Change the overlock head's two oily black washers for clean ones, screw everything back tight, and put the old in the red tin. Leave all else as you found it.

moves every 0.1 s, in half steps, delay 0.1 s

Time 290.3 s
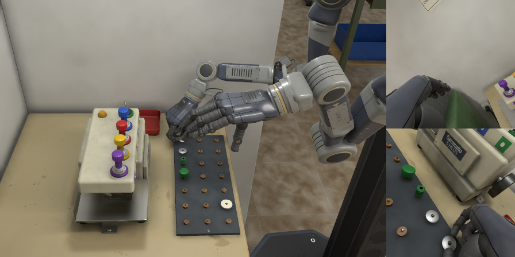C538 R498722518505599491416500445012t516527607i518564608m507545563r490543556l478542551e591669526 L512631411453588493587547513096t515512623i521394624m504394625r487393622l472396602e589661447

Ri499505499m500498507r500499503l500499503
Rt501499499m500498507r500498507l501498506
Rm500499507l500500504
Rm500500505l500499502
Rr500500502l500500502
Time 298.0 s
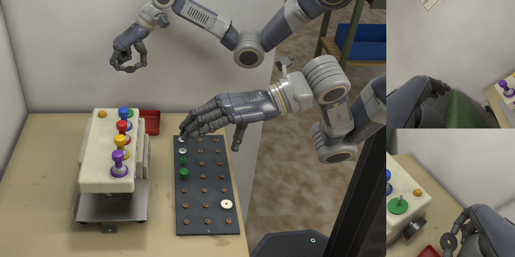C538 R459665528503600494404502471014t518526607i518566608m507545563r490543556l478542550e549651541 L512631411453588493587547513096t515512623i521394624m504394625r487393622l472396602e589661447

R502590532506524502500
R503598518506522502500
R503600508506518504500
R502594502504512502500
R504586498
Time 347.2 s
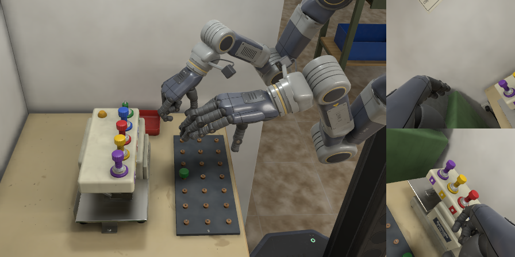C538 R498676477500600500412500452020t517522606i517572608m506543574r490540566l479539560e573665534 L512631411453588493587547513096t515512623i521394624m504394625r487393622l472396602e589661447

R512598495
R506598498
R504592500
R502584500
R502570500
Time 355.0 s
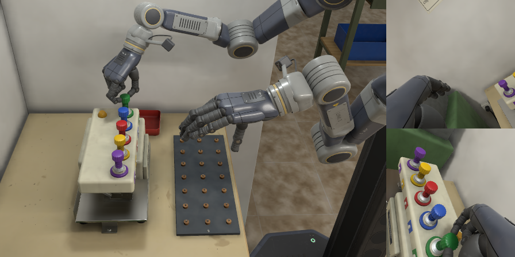C538 R458668494500600500427500432012t518528606i517565608m506545562r490543556l478541551e542644542 L512631411453588493587547513096t515512623i521394624m504394625r487393622l472396602e589661447

R504500500500606500500i500499500
R502500500500610500500
R502500498502610500500
R502500498502610500500i500498500
R502500498502606500500t501497500i500502499e459460431
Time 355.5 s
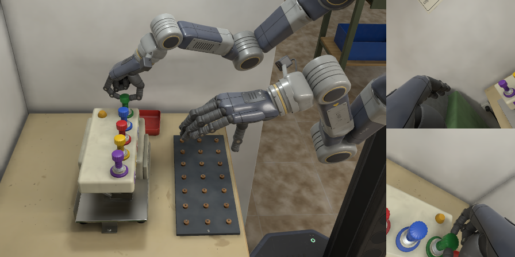C538 R459668494500600500407501536012t517528607i517565609m506545562r490543556l478541551e540646527 L512631411453588493587547513096t515512623i521394624m504394625r487393622l472396602e589661447

R502498498502578500500t500494499i499505499
R502498500502544500500i499506499
R504498502502510500500t500497500m500499502r500499501l500499501
R504498502500480500500t500501500i500501500m500499505r500499502l501498503
R502498502500442500500m500499506r500498506l500498505
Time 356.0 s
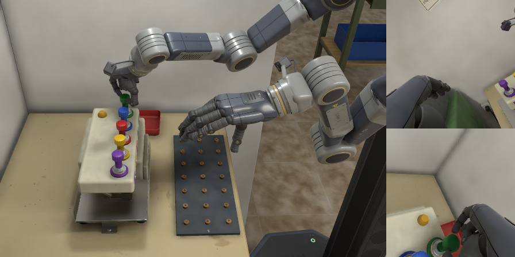C538 R458668494500600501434499575021t517522606i517571608m506545563r490543556l478541551e536641520 L512631411453588493587547513096t515512623i521394624m504394625r487393622l472396602e589661447

R502500500500410500500m500500506r500499504
R502500500500394500500m500500506r500497504e535528570
R500498500500390500500m500500505r500498503l500501503
R500498500500392500500m500499504r500499503
R500498500498392500500t500503500i500497500r500501504l501500504
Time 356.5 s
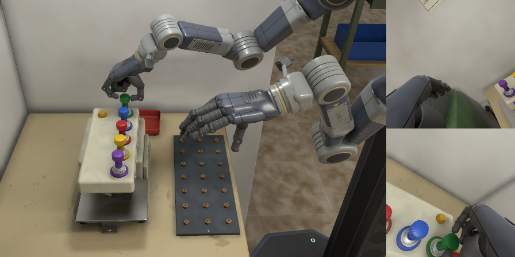C538 R458668494500600501400500493018t517524606i517570608m506544573r490539563l478540557e544648537 L512631411453588493587547513096t515512623i521394624m504394625r487393622l472396602e589661447

R500498500498392500500t500504500i500495500
R500498498498398500500t500504500
R500496498498422500500t500503500i500496500
R500496498498454500500t499498500i500499500
R502496498498488500500t500500499i501497498m500500499r500500499l500500499
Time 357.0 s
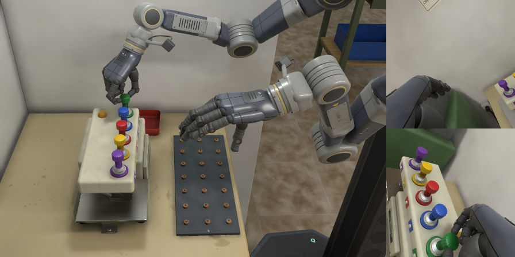C538 R458668494500600500438500421012t517527606i517566608m506543574r490540566l479539560e540642542 L512631411453588493587547513096t515512623i521394624m504394625r487393622l472396602e589661447

R504498500500516500500t500503499i501496498m500500497r500500497l500500497
R504500502500552500500t500505498i501495497l501500497
R504500500500584500500m500500497r500500497
R504498500500600500500t501505498i501494498m500500497r500500497l501501497e521528482
R504498500500604500500t501505499m500500497r500500497
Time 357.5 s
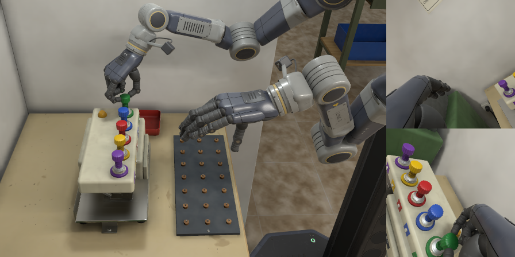C538 R458668494500600500412500452011t517528606i518565607m506543571r490540563l479539557e544647541 L512631411453588493587547513096t515512623i521394624m504394625r487393622l472396602e589661447

R504498498500606500500i501493498m500500497r500500497
R504500498502608500500m500500497r500500497l500500498
R504500498502608500500e466474438
R502500498502608500500m500500497l500500498
R502500498502588500500t500502499i500497499m500500499l500500499
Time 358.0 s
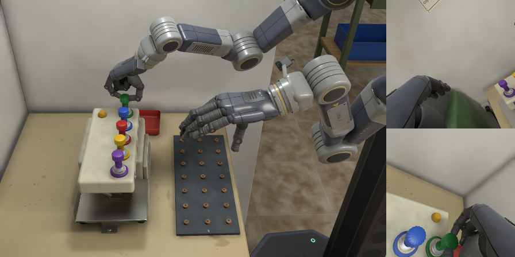C538 R459668494500600500408500540011t517528606i518565608m506543566r491540559l479540554e541646529 L512631411453588493587547513096t515512623i521394624m504394625r487393622l472396602e589661447

R502500498502554500500t500500499i500501500m500500501r500500501l500500501
Rt500498500i500502500m500500502
R500500500500492498500t500496501i500503500
R500498500500454498500t501496500i500504500
R502500502500416498500t500497500i500503500
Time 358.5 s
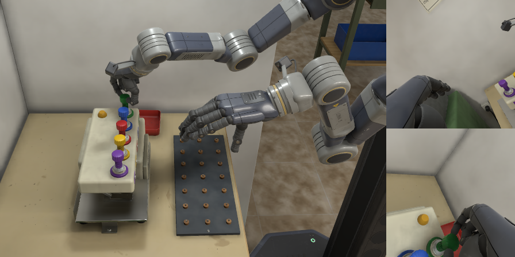C538 R458668494500600500432500573014t516526607i517567608m506543567r491540560l479540554e536641521 L512631411453588493587547513096t515512623i521394624m504394625r487393622l472396602e589661447

R502500502500396500500m500500503r500500502l500500502e535532572
R502498502500392500500m500500505l500500503
R502498500498392500500t500501500m500500506
R500498498498390500500i500499500m500500505r499500505l500499504
R500498498500392500500t501505500i500495500
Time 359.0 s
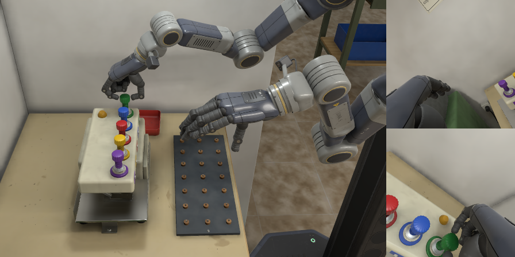C538 R458668494500600501402500479018t517523607i517569608m506543572r491540562l478540557e544648539 L512631411453588493587547513096t515512623i521394624m504394625r487393622l472396602e589661447

R500498498498394500500t501505500
R500496498496414500500r500501501
R500496500498446500500t500499500i500499500
Rt499500499i500497499m500500499l501500499
R502498498498506500500t499503498i501495498m500500497r500500497l501500497e500500506
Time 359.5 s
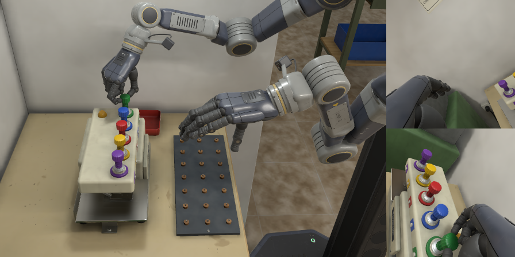C538 R458668494500600500442500419012t518527607i517566608m506543574r490540566l478539560e539641543 L512631411453588493587547513096t515512623i521394624m504394625r487393622l472396602e589661447

R504498500500540500500t500504498i501495497
R506498502502576500500t500502499i500498499m500500497r500500497
R506498500500596500500m500500497r500500497l500500498
R504498498500602500500m500500497l500500498
R504498498500606500500t501502499i501496498m500500497r500500497l501501498
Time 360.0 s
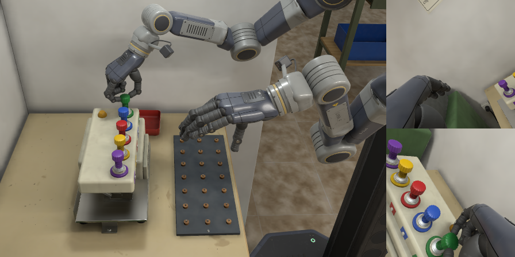C538 R458668494500600500407500464011t517528606i517565608m507543570r490540562l479539556e544648540 L512631411453588493587547513096t515512623i521394624m504394625r487393622l472396602e589661447

R504498500500608500500m500500497r500500497l501501498
R504498498502608500500t501503499i501495498m500500497l501501498
R502498498502610500500m500500497r500501497l500500498e459464431
R502498498502598500500t500502499i500497499m500500499r500500499l500500499
R502498498502564500500t500501500i500499500m500500501r500500501l500500501
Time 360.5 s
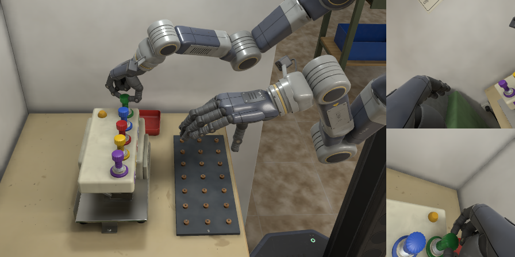C538 R459668494500600499421501561011t517528606i518565608m507543565r490540558l479540553e537643523 L512631411453588493587547513096t515512623i521394624m504394625r487393622l472396602e589661447

R502498498502530500500t500499500i500501500m500500502
R502498500502498500500t500497500i500503500
R500498502502466498500t500495500i500504499
R500500502500428498500
R502500502500402500500t500498500e533532570
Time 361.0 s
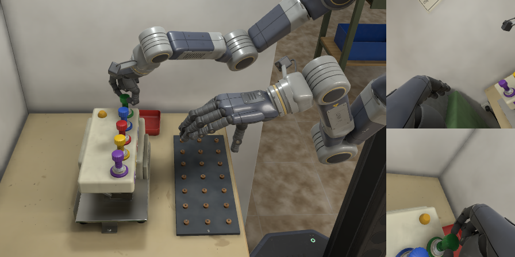C538 R458668494500600500426500568015t516525606i517568608m507543567r490540560l479540554e537642523 L512631411453588493587547513096t515512623i521394624m504394625r487393622l472396602e589661447

R504498502500392500500m500500503r500500502l500500502
R502498500500390500500m500500505r500500504
R500498498498390500500m500500506
R500498498498392500500t501505500i500496501m500500505r500500505l500499504
R498498500498394500500
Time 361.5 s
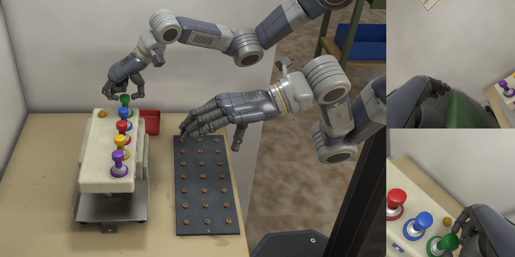C538 R458668494500600501407500464018t516523606i517569607m507543572r490540563l478540556e544647541 L512631411453588493587547513096t515512623i521394624m504394625r487393622l472396602e589661447

R500498500498406500500i500495500
R502496498498436500500t500500499i500499500
R502496498498464500500i501498499m500501499r500500499
Rt500502499i501496498m500500497r500500497l501500498
Rt500504499i501495498
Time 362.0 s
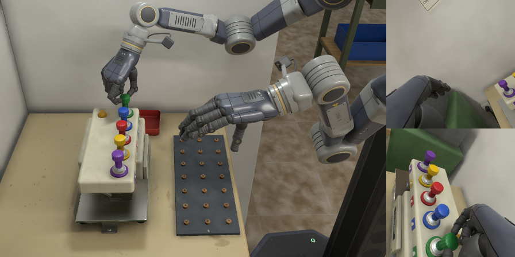C538 R458668494500600500446500416013t517526606i518566608m507543574r490540566l478539559e538640543 L512631411453588493587547513096t515512623i521394624m504394625r487393622l472396602e589661447

R502498498500500500500t500502500i500497499m500500497r500500497l501501497
Ri500497499m500500497r500500497
Rm500500497l500500498
R504498500500504500500t500502499m500500497r500501497l500500498
R504498500500514500500
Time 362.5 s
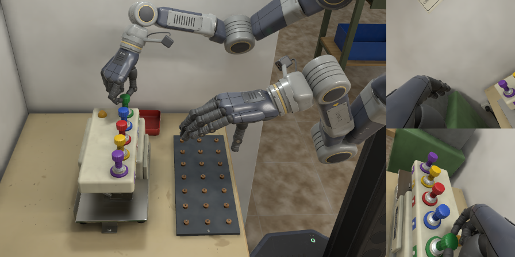C538 R458668494500600500445500417011t517528606i518565608m507543568r491540561l479540555e539640543 L512631411453588493587547513096t515512623i521394624m504394625r487393622l472396602e589661447

R502498500500532500500e513512507
R504500500500566500500
R504500500502592500500
R504498500500602500500m500501499r499501500
R504500498500604500500t500502499i501495498r499501499l500501499
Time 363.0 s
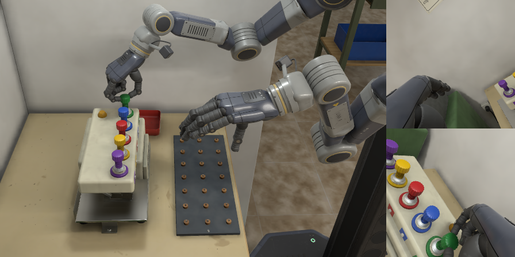C538 R458668494500600500409500459011t517528606i517565608m507543567r491541560l479540554e543646543 L512631411453588493587547513096t515512623i521394624m504394625r487393622l472396602e589661447

R504500498502606500500t500503499m500501498r499501498l500501498
R504498498502608500500i501494498m500500497
R502498498502610500500t501504498m500500497r500501498l500501498e461470433
R502498498502604500500i501495498
R502498498502576500500t500501499i500499499m500500501r500500501l500500501
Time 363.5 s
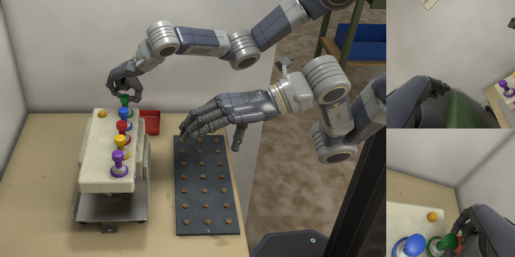C538 R459668494500600500423500564011t516528606i518564608m507544564r490542557l478542552e537643525 L512631411453588493587547513096t515512623i521394624m504394625r487393622l472396602e589661447

R502498500502540500500t500499500i500501500m500500502
R502498500500506500500t500497500i500502500
R500498500500478498500t500496500i500503500
R500500502500440498500i500503500
R502500502500408498500t500498500e533532568
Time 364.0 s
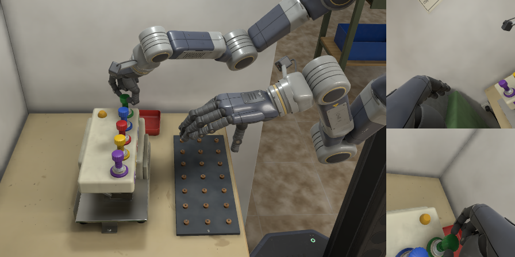C538 R458668494500600500419500559016t516525606i518568608m507544566r490542559l478541553e538644525 L512631411453588493587547513096t515512623i521394624m504394625r487393622l472396602e589661447

R504500502500394500500i499502500m500499504r500500502l500500502
R502500500500390500500t501500500m500500506r500500503
R500498500500392500500m500500506r500501504l501498503
R500498500498396500500t501503500i500496500m500500505r500498506l501498505e501486546
R500498498498396500500t501505500i501495500
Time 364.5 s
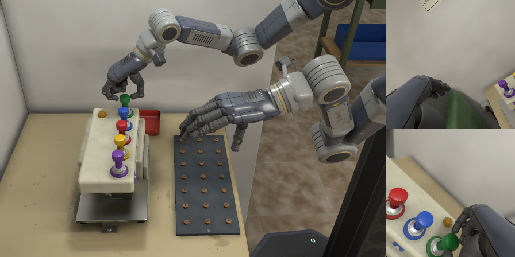C538 R458669494500600501407501463017t517524606i517569608m507544572r490542563l478540557e544647541 L512631411453588493587547513096t515512623i521394624m504394625r487393622l472396602e589661447

R500498498498398500500
R500496500498422500500r500500501
R500496500498454502500t499500499i500498499
R502498498498488500500t499501499i500496498m500500498r500501498l501500498
R504498498498516500500t500504498i501494497m500500497r500500497
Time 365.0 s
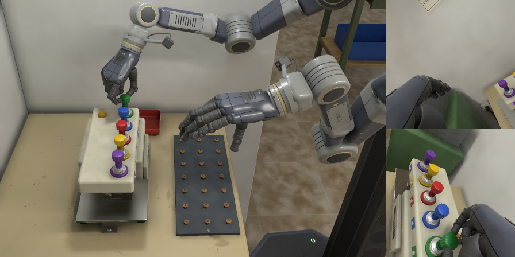C538 R458668494499600500444500417012t518527606i517566608m507544574r490540566l478539560e539640544 L512631411453588493587547513096t515512623i521394624m504394625r487393622l472396602e589661447

R504498500500550500500t500503499i501497498m500500497l501500497
R504498500502584498500i500497499m500500497r500500497l501500497
R506498500500600500500m500500497r500500497
R504498498500604502500t501503499i501496499m500500497r500500497l500500498
R504498498500606500500t501503499i501494499m500500497r500500497l500500498e489504459
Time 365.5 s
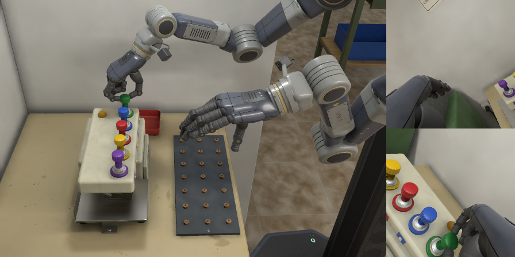C538 R458669494500600500405500470011t517528606i517565608m507544569r490540562l479539556e544647542 L512631411453588493587547513096t515512623i521394624m504394625r487393622l472396602e589661447

R504498498500608500500t501504498i501494498m500500497l500500498
R502498498502610500500t501505498i501493497m500500497r500501497l500501498
R502498498502610500500i501494497m500500497
R502498498502588500500t500502499i500497499m500500499r500500499
R502498498502554500500t501500500i500500501m500500502r500499501l500499501
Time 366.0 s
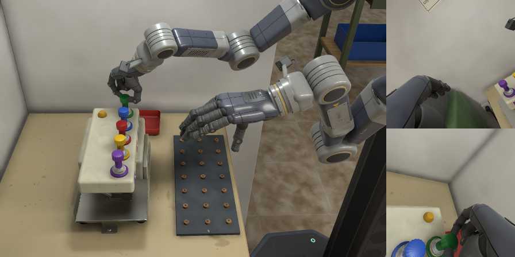C538 R459668494500600499428500569011t516528607i518564608m507544564r490541558l479540553e537642523 L512631411453588493587547513096t515512623i521394624m504394625r487393622l472396602e589661447

R500498498502520500500t501498500i500502500
R500498500502490500500t500496501i500503500e497496508
R500500500500454498500t500495501i500504499r500500501
R502500502500418498500t500497500
R502500502500398500500t500499499m500500503r500500503l501500502
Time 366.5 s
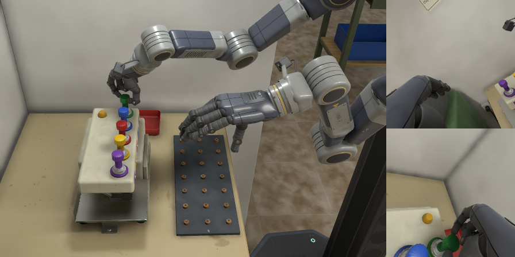C538 R458668494500600500413500549018t516523607i517569608m507544567r490540560l478539554e539645528 L512631411453588493587547513096t515512623i521394624m504394625r487393622l472396602e589661447

R502498502500392500500m500500505r500501503l500500503e531520568
R502498500500392500500m500500506r500501503l500500503
R500498500500394500500r500501503l500500503
R500498500498396500500t501505500i500495500m500500503r500500504l501500503
R500498500498396500500
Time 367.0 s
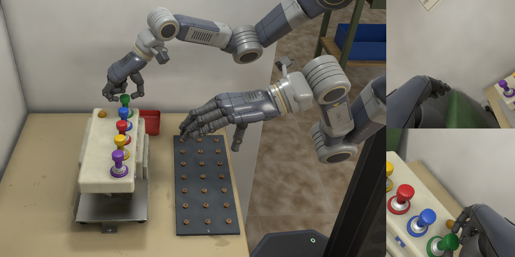C538 R458669494500600501413500452017t517524606i517569608m507544573r490540564l479539558e543646543 L512631411453588493587547513096t515512623i521394624m504394625r487393622l472396602e589661447

R500498498498410500500
R500496498498442500500t500503500i500501500
R502496498498476500500t499499499i500498499r500500499
R504498498500504500500t500502498i501495498m500500498r500500497l500500498
R504498500500536500500t500504497i501493497m500500497
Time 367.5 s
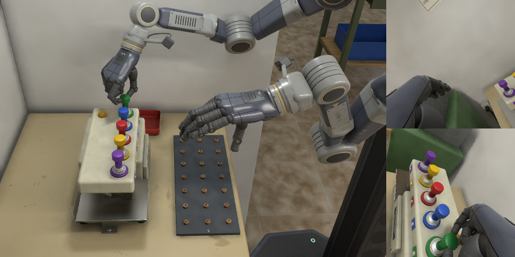C538 R458668494499600500443499418013t517527607i517566608m507544574r490540566l479539559e539640544 L512631411453588493587547513096t515512623i521394624m504394625r487393622l472396602e589661447

R504500500500572498500m500500497r500500497l501500497
R504500500500596500500t501506498i501494498m500500497r500500497e523528490
R504498500500604500500m500500497l501501497
R504498500500604500500i501493498m500500497r500500497
R504500498502606500500t501505498m500500497r499500497l500500498
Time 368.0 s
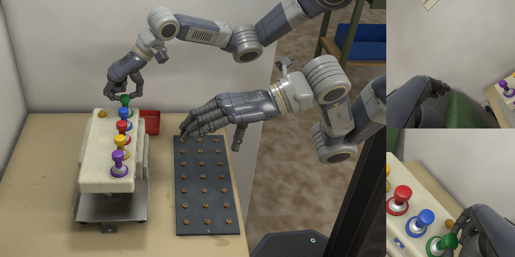C538 R458668494500600499402500482011t517528606i518565608m507544569r491540561l480540555e544647542 L512631411453588493587547513096t515512623i521394624m504394625r487393622l472396602e589661447

R502500498502608500500m500500497l500500498
R502500498502610500500m500500497r500501497l500500498
R502500498502600500500t501503498i501496498m500500499r500500499e459460431
R502498498502568500500t500501500i500499500m500500501r500500501l500500501
R502498500502534500500t500499500i500501500m500500502
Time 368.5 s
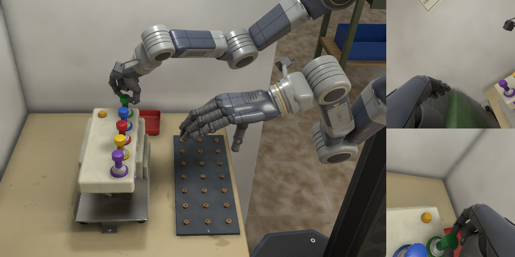C538 R459668494500600500429500570011t517528606i518565608m507544566r490540558l479540553e537642525 L512631411453588493587547513096t515512623i521394624m504394625r487393622l472396602e589661447

R500498500500502500500t500497500i500503500
R500500500500470500500t500495501i499504500
R502500502500432498500
R502500502500404498500t500498500m500500501r500500501l501500501
R502498502500392500500t500500499i500501500m500500504r500500502l501499502e533524572
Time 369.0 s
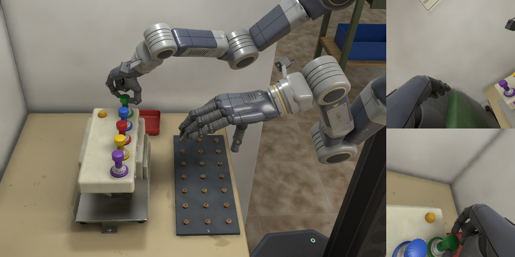C538 R458669494500600500408500538018t516523608i517569608m507544567r490540560l479540554e540645531 L512631411453588493587547513096t515512623i521394624m504394625r487393622l472396602e589661447

R502498500500392500500m500500505l500499504
R500500500500394500500m500500505r500500502
R500500498498394500500t501505500i501495500m499500504r500500505l500500504
R500498498498396500500r500500504
R500496500498402500500m500500501
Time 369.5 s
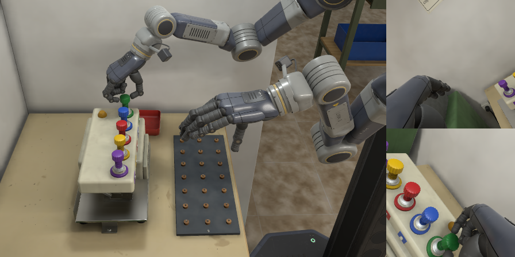C538 R458669494500600501419501441013t517526607i518566608m506543574r490540565l479539559e542644544 L512631411453588493587547513096t515512623i521394624m504394625r487393622l472396602e589661447

R500496500498428500500t500500499i500499500
R502498498498460500500i500497499m500500499l500500499
R504498498498482500500t500502498i501495497m500500497r500500498l500500497
Rt500505498i501494497r500500497l501500497
Rt500504499i501495498m500500497
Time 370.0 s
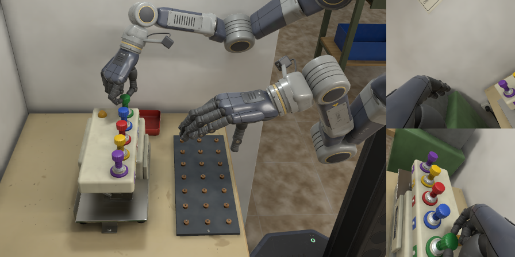C538 R458669494500600500446500416011t517528606i518565608m506543572r490540564l479539558e538640544 L512631411453588493587547513096t515512623i521394624m504394625r487393622l472396602e589661447

Rt500502500m500500497r500500497l501501497
Rt500501500i500496499m500500497r500500497
Rm500500497
R502498498500506500500m500500497r500501498l500501498
R502498498500518500500
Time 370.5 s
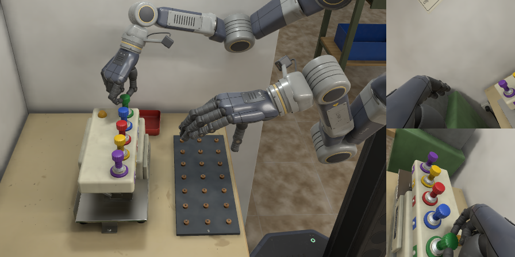C538 R458668494500600500444500417011t517528606i517565608m506544568r490540560l479540554e538640544 L512631411453588493587547513096t515512623i521394624m504394625r487393622l472396602e589661447

R504498500500542500500e517516507
R504500500502576500500
R504500500502596500500
R504500500500602500500t500502499i501496498r499501499
R504500500500606500500t500503499i501495498m500501499
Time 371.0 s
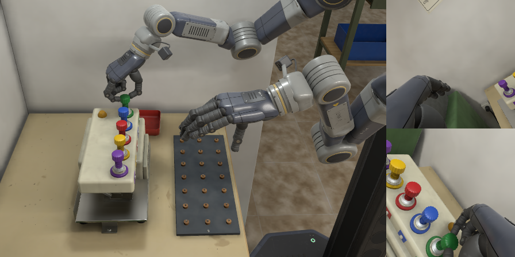C538 R458668494500600500404500474011t517528606i517565608m506544566r490541559l479541553e544646542 L512631411453588493587547513096t515512623i521394624m504394625r487393622l472396602e589661447

R504500498502608500500t500504498i501494497m500501498r500501498l500501499
R504500498502608500500t501504498r500501498l500501498
R502500498502610500500m500501498r500501498e459468431
R502498498502598500500t501503499i501496499m500500499r500500499
R502498498502564500500t500501500i500499500m500500501r500500501l500499501
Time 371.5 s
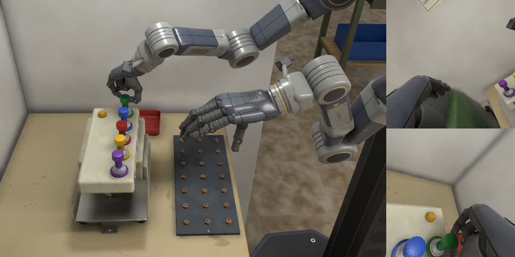C538 R459669494500600500421500561012t517528606i518565608m506545564r490542557l478542552e538644528 L512631411453588493587547513096t515512623i521394624m504394625r487393622l472396602e589661447

R502498498502528500500t500499500i500501500
R500498500502498500500t500497500i500503500r500500501
R500498500500468500500t500495501i500504499
R502500502500428498500
R502500504500402498500t500498500i499503500m500499502r500499502l501500502e535530572
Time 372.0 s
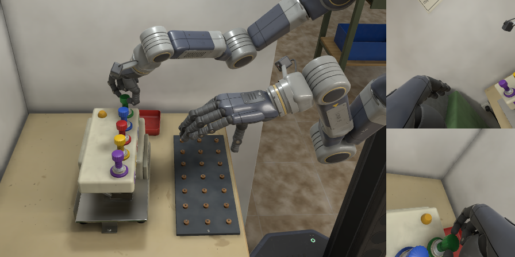C538 R458668494500600500422500562017t516524607i517568608m506545565r490542558l478541553e536642524 L512631411453588493587547513096t515512623i521394624m504394625r487393622l472396602e589661447

R502498502500392500500m500499505r500499504l500500503
R502500500500392500500t501501499m500500506r500499505
R500500498498394500500m500500506r500499505l500500503
R500498498498396500500t501506500i501495500m500500505r500499504l501498504
R500498500498396500500t501505500
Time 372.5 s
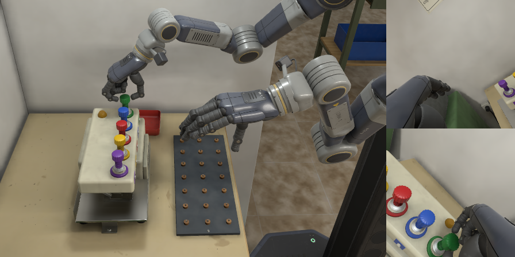C538 R458669494500600501406501466018t517524607i517570608m506544572r490540564l478541556e544647541 L512631411453588493587547513096t515512623i521394624m504394625r487393622l472396602e589661447

R500498500498402500500i501495500
R500496498498432500500t500498499i500499499l500500501
R502496498498466500500t499500499i500498499m500500499e482476503
R502496498498496500500t499503498i500496498m500500497r500500497l500501498
R502498500500526500500t500505498i501494498l501500497
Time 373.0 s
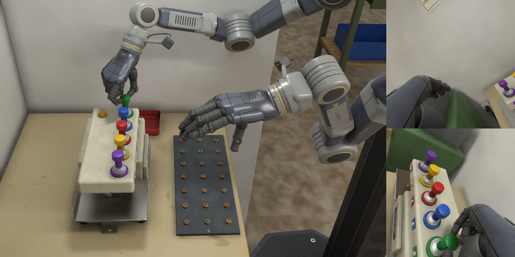C538 R458668494500600500442500418012t517527606i518565607m506544573r490540565l479539559e539639545 L512631411453588493587547513096t515512623i521394624m504394625r487393622l472396602e590661447

R504500502500562500500i501495498m500500497r500500497l501500497
R504500502500590500500t501506498i501494498m500500497r500500497l501500498
R504498500500602500500m500500497r500500497l500500498
R506498498500604500500m500500497l500500498
R504500498502606500500m500500497r500500497l500500498
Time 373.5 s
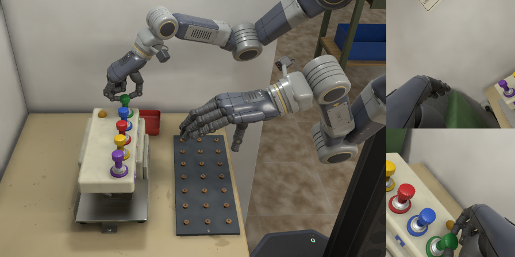C538 R458669494500600500403500476011t517528606i518565607m506544569r491540561l479539555e544646543 L512631411453588493587547513096t515512623i521394624m504394625r487393622l472396602e590661447

R504500498502608500500e470486442
R502500498502610500500m500500497r500501497l500501498
R502500498500606500500t501504498i501495498r500501499
R502498498500578500500t500502499i500498499m500500499r499500500l501500500
R502498498502544498500t500499500i500501500m500500502r500499501l500499501
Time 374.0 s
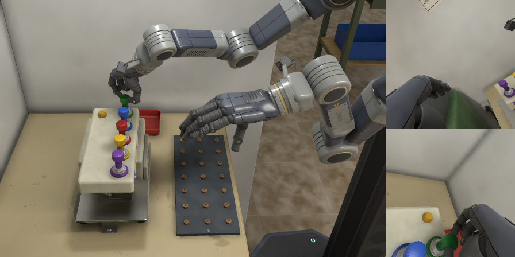C538 R459669494499600500430500571011t517528606i518565608m506544565r491540558l479540553e536641524 L512631411453588493587547513096t515512623i521394624m504394625r487393622l472396602e589661447

R500498500502510498500t500498500i500502500
R500498500500482500500t500496501i499503500
R502500502500444500500t500496501i499503500e517520547
R502500502500408498500t500497500i500503500
R502500502500394498500i500502500m500500503r500500503l501500502
